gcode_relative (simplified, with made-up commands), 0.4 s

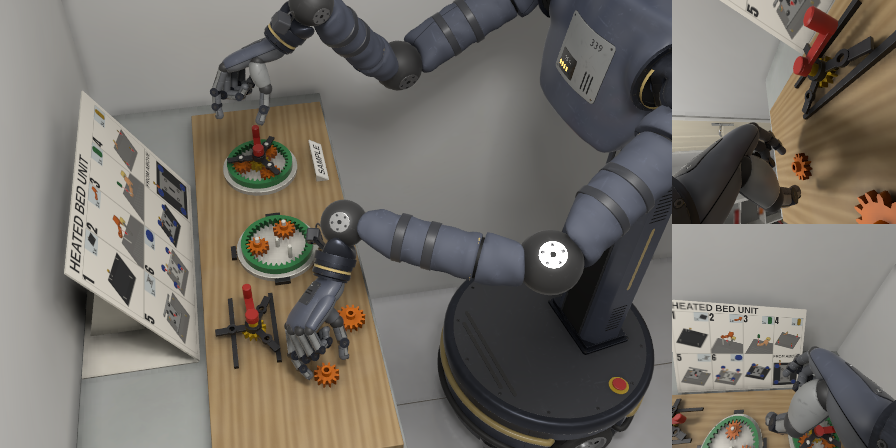R 701 -125 261, 26 39 -89, 83 -55 0, 38, tips 15 10 124, 15 82 126, 6 44 74, -10 40 66, -21 39 59. L 687 265 56, -14 57 -81, -98 -22 1, 32, tips 14 -14 124, 15 -79 125, 6 -43 73, -10 -40 63, -21 -39 57. Camera 886 908 1096, -22 -64 -73, -94 34 -1

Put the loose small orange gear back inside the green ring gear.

T1 G91 G1 X0.0 Y0.0 Z0.0 A0.0 B0.0 C0.0 S37.4
T2 G91 G1 X-4.6 Y0.7 Z13.3 A-15.8 B-3.6 C0.8 S31.2
T2 M100 (thumb) 0.5 -2.5 0.0
T2 M100 (index) 0.0 2.0 0.0
T2 M100 (ring) 0.1 0.3 1.5
